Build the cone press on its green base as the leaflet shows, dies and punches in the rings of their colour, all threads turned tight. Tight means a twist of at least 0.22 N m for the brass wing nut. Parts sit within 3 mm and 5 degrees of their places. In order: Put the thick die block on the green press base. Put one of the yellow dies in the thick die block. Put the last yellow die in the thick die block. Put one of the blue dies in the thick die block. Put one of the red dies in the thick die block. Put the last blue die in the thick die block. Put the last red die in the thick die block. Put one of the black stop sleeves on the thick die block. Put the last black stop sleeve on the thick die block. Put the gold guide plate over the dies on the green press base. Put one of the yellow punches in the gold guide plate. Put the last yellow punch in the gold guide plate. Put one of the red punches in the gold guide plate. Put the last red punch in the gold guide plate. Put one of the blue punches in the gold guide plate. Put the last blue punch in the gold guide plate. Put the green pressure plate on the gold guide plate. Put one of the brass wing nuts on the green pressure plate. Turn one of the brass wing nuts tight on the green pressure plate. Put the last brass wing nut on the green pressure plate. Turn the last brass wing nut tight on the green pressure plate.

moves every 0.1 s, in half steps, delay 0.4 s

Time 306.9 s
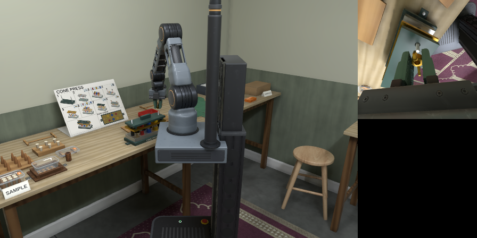C521 R470642676500600500599500486018e492532623

R500512500
R500514500
R500514500
R500514500
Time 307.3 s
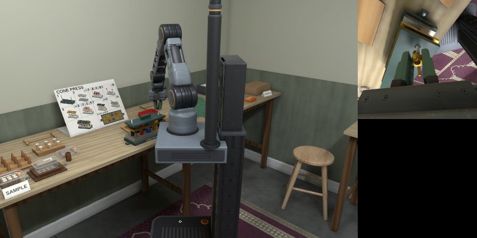C521 R470644676500600500599500486018e492532624

R500512500
R500514500
R500514500
R500514500
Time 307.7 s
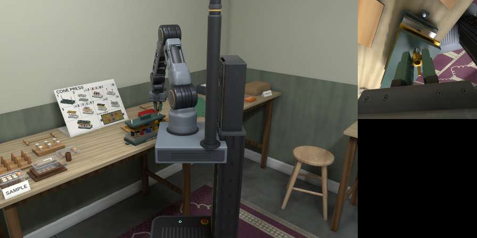C521 R470647676500600500599500486018e491533625

R500512500
R500512500
R500514500
R500512500500524500500
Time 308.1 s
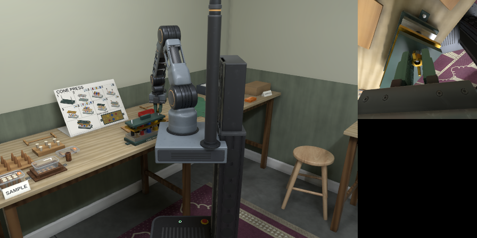C521 R470649676500600500599500486018e490534627

R500506500500570500500
R500506500500604500500
R500506500499616502500
R500506500499592502500
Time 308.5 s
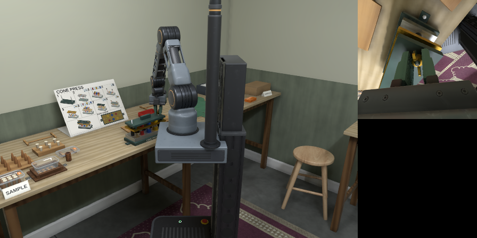C521 R470651676500600500599500485018e490535628

R499506502500548500500
hold
hold
hold
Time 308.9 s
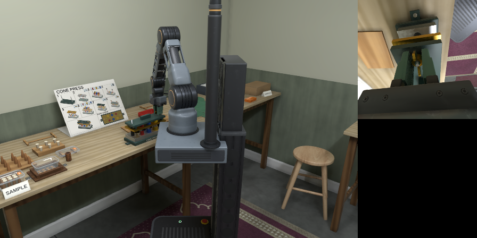C521 R470651676500600500566500425018e490535628

R500502500
hold
hold
hold
R500502500500500500534
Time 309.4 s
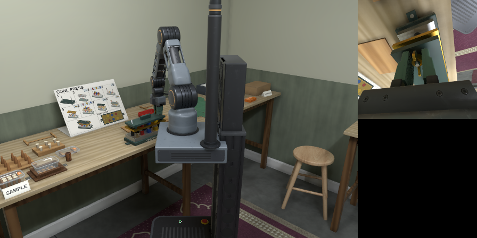C521 R470651676500600500557500418018e490535628

hold
hold
hold
hold
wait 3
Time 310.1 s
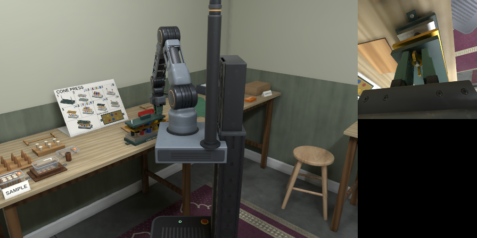C521 R470651676500600500557500418020e490535628

hold
hold
R508500501
R529492502500496500500
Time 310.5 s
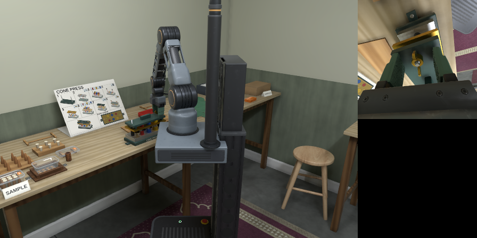C521 R470651676500600500557500418052e490535628

R552488501500492500500
R565490495500488500500
R554496479500484500500
R515500450500482500500
R475502432498482499500
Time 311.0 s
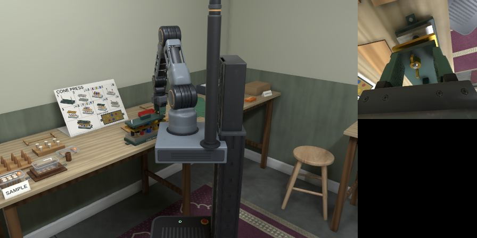C521 R474650676500600500558500419052e491535628

R439502438501484498500
R427504466500484500500
R441504511500482500500
R474504550498482499500
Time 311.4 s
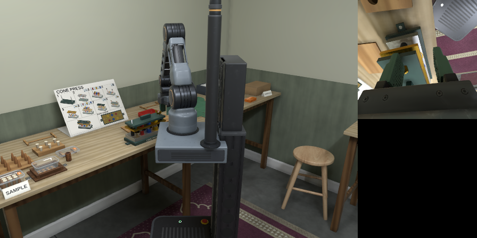C521 R481649669499600500567501426052e496531624

R517502580499482502500
R550502581499484502500
R572502559502484501500
R567502515500482500500
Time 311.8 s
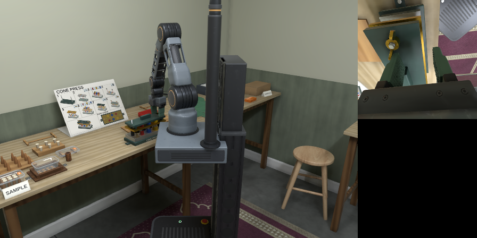C521 R469649666500600500575500434051e491531621

R540502463500482500500
R507504431500484500500
R469504419501484498500
R446502437501482498500
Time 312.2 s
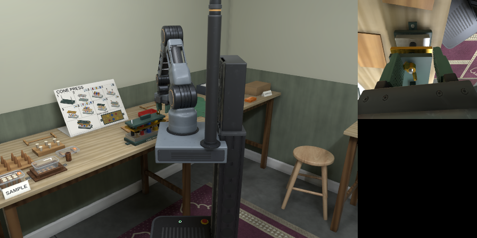C521 R479649679500600500583500444052e494534628

R439502481500482500500
R455502531499484502500
R483504572499484502500
R515502592500482500500
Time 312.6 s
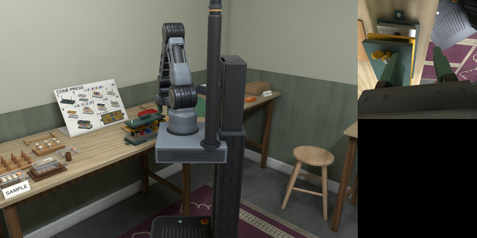C521 R479649666500600500589500454052e495531623

R545502584500482500500
R560504546500484500500
R554504491502484501500
R533502448502484501500
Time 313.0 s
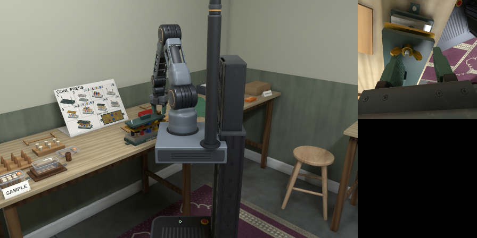C521 R472649673500600500594500466052e491533625

R504502417500484500500
R474502417501482498500
R452504449501482498500
R447504501500482500500
